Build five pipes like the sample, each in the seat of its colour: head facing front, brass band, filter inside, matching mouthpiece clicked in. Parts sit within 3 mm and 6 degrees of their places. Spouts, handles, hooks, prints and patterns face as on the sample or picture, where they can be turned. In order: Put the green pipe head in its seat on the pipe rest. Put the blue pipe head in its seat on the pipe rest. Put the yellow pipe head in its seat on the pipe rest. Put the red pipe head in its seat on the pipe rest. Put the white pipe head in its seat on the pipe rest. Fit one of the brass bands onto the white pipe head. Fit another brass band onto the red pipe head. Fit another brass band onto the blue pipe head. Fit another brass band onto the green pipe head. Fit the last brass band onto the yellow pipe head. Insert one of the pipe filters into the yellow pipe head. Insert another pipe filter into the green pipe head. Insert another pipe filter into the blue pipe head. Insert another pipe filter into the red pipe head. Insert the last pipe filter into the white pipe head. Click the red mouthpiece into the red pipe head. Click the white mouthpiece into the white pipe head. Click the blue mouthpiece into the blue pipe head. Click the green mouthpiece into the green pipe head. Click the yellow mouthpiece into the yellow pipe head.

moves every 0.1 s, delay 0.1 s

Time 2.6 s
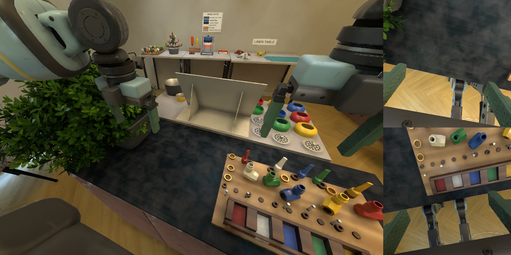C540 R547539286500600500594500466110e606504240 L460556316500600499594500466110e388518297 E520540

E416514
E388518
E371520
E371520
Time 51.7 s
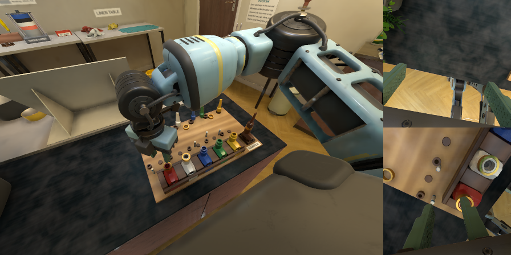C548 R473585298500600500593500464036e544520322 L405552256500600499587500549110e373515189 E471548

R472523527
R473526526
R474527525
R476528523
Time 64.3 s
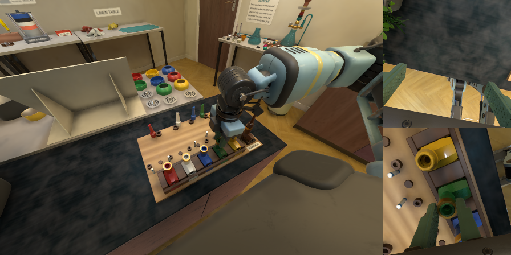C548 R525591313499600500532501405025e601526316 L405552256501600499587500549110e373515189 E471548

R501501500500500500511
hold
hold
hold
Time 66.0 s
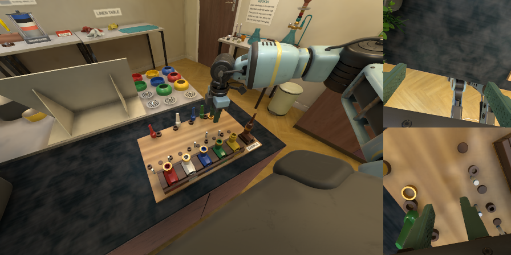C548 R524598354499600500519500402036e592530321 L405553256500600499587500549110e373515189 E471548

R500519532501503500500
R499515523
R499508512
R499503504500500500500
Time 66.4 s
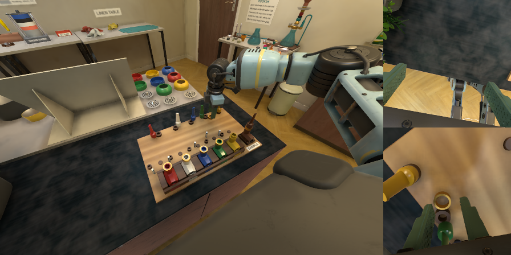C548 R524605366499600500516500401036e586534323 L405553256500600499587500549110e373515189 E471548

R500500500
hold
hold
hold
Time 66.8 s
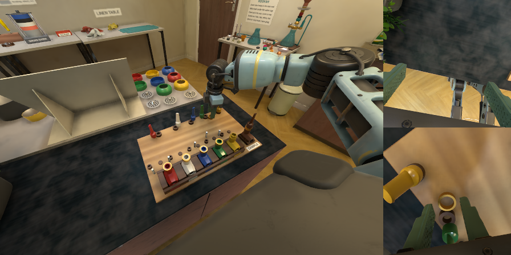C548 R524605366499600500516500401036e586534323 L405553256500600499587500549110e373515189 E471548

R500505500
R500510500
R500512500
R500509500
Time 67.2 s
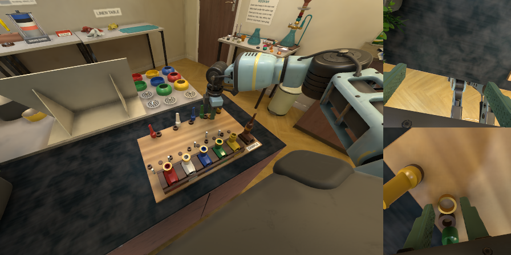C548 R524609366499600500516500401036e585535323 L405553256500600499587500549110e373515189 E471548

R500505500
hold
hold
hold
R500500500500501500464
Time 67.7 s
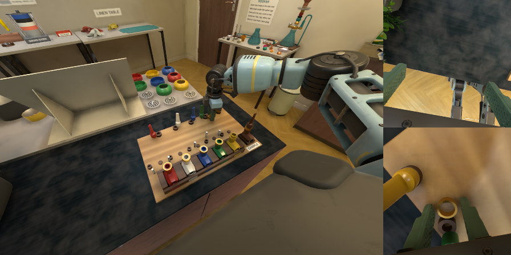C548 R524610366499600500516500401036e585536323 L405553256500600499587500549110e373515189 E471548

hold
hold
hold
R500492500
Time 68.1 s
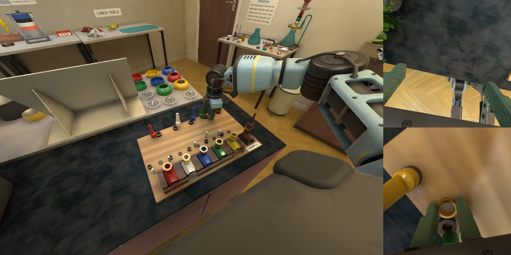C548 R524610366499600500515500401025e585536323 L405553256500600499587500549110e373515189 E471548

R500479500e502489499
R503471491e510483496
R509472473
R513476460
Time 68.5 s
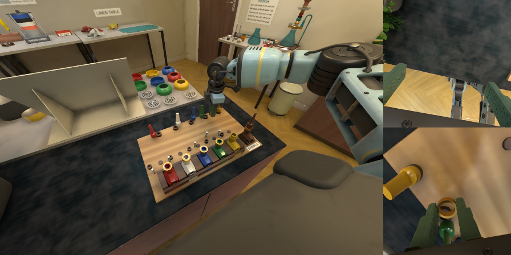C548 R526600361499600501515501401025e591530321 L405553256501600499587500549110e373515189 E471548

R515478456
R515478456
R515478455
R515480454
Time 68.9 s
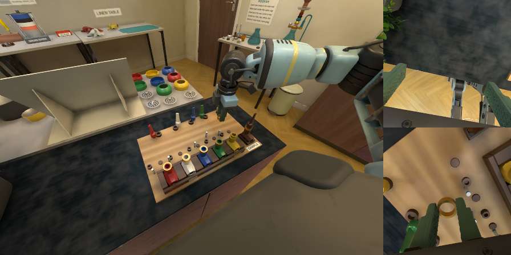C548 R532590342499600501515501401025e604528315 L405553256501600499587500549110e373515189 E471548

R515483452e526496483
R514490457
R511498466
R507502478
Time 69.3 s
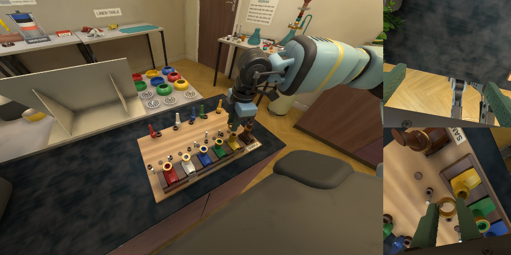C548 R538586324499600501515501401025e614528308 L405553256501600499587500549110e373515189 E471548

R503502490
hold
hold
hold
R500504500
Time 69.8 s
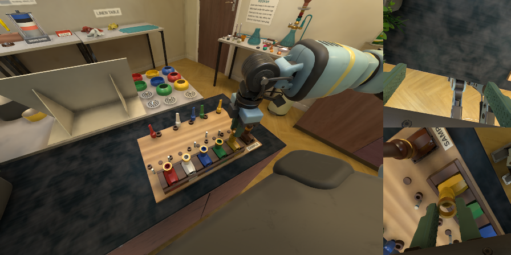C548 R539586321500600500515500401025e615528307 L405553256501600499587500549110e373515189 E471548

R500508500
R500509501
R500508500
R500511500
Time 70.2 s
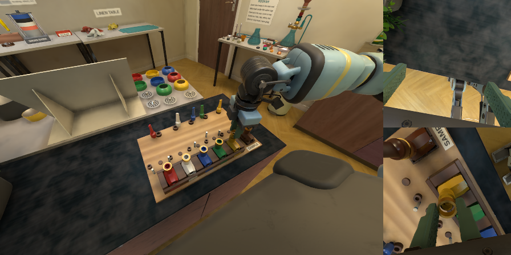C548 R539589321500600500515500401025e615529308 L405553256500600499587500549110e373515189 E471548

R500514500
R500516500
R500515500
R501516500
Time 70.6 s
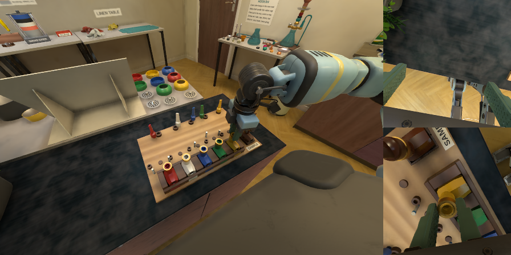C548 R539592322500600501515501401025e614531309 L405553256500600499587500549110e373515190 E471548

hold
hold
R501508500
R501502500
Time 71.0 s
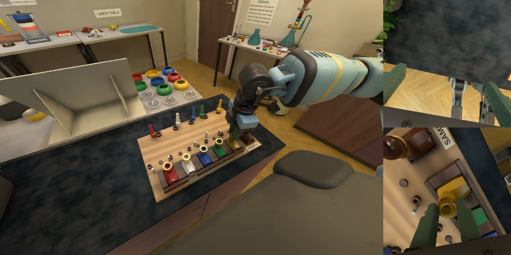C548 R539592322499600501515501401025e615531309 L405553256501600499587500549110e373515190 E471548

R501501500
hold
hold
hold
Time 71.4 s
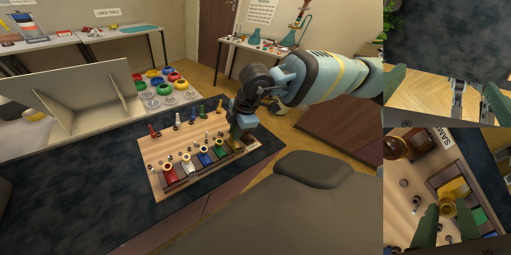C548 R539592321499600501515501401025e615531308 L405552256501600499587500549110e373515189 E471548

R501501500500500499510
R501501500500500500509
R500500500500500500500
hold
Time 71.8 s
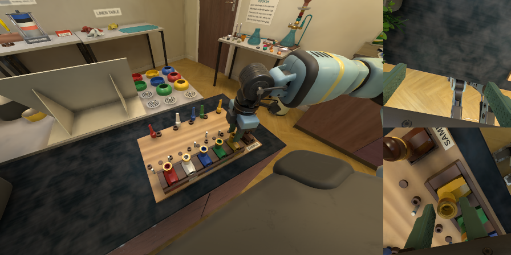C548 R539592321499600500515501401034e615531308 L405553256500600499587500549110e373515189 E471548

R500498500
R500489501500499500500e499492499
R498480503500497500500e498490500
R492481513500488500500e492491505
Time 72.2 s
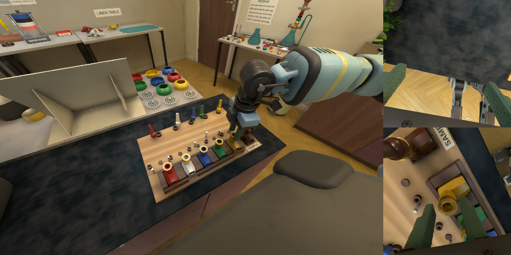C548 R539587322500600501517501401034e615528308 L405553256500600499587500549110e373515189 E471548

R487488524500478500500
R485501530500473500500
R486514528500474499500
R489525523500479500500
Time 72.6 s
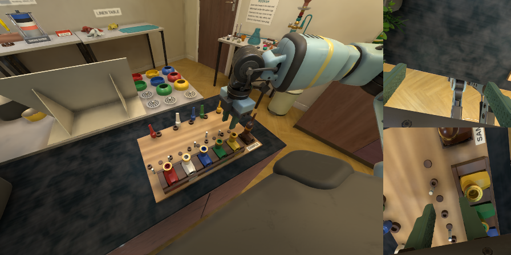C548 R533587333500600500551500414034e607527313 L405552256500600499587500549110e373515189 E471548

R492531516500485500500
R496530509501492500500
R498523503501497500500e497504504
R500513500
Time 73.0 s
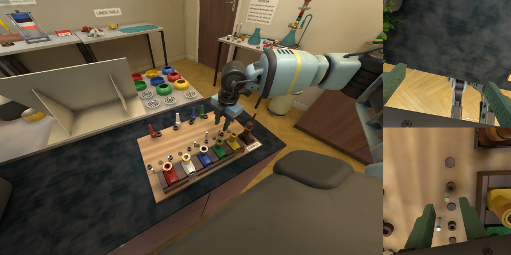C548 R530599338500600500563500422034e603530316 L405552256500600499587500549110e373515189 E471548

hold
hold
hold
R500503500500500501483
R500507500
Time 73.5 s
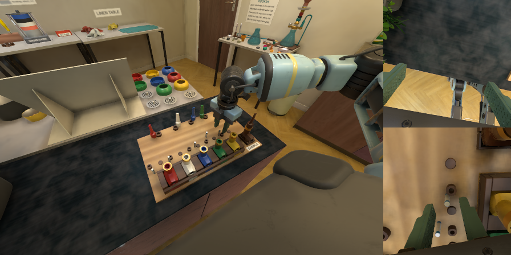C548 R530600338500600501563501422033e603531316 L405553256500600499587500549110e373515189 E471548

R500510499
R500510500
R500506500
R500502500
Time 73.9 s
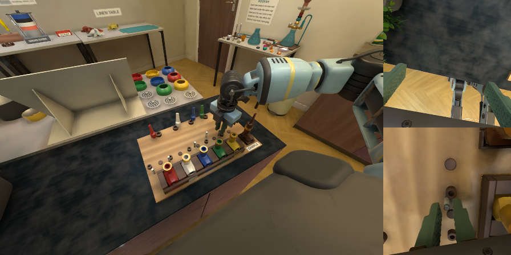C548 R530604338499600501563501422017e603532316 L405553256500600499587500549110e373515189 E471548

hold
hold
R500500500500500500490
hold
hold
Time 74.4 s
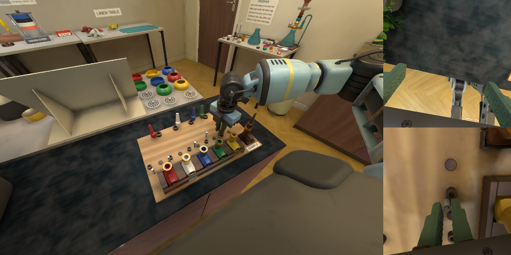C548 R530605338499600501563501422007e603532316 L405553256500600499587500549110e373515189 E471548

hold
R500492500
R500478500
R503464495500497500500
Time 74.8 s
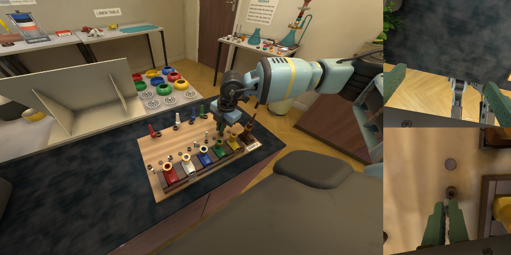C548 R530600338499600501563501422007e603531316 L405553256500600499587500549110e373515189 E471548

R508457486500492500500
R512455478500487500500e517485487
R514458472500483499500
R515472472499483499500
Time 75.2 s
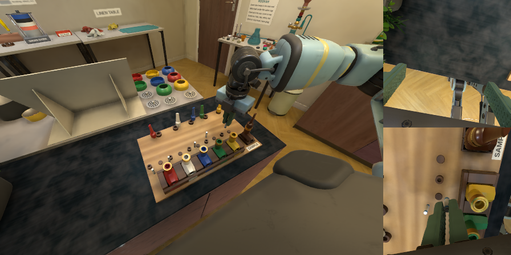C548 R535582329499600501576501435007e610526311 L405553256501600499587500549110e373515189 E471548

R514494475499484500500
R510506482499489500500
R504505492
R500501498500499500500
